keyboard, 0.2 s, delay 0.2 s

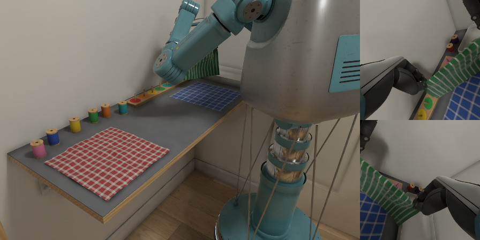R 168 293 1285, -1 100 0, -51 0 86, 0, tips 14 37 124, 21 45 124, 5 46 125. L -3 293 1183, 0 100 0, 51 0 -86, 0, tips 16 -38 124, 22 -49 125, 4 -44 124. Base. Camera 461, 1 47 88, 100 -3 0

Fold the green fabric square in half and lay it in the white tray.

R> d12 r3 s1 i1 e3 j1 L> d8 r3 w8 i1 e3
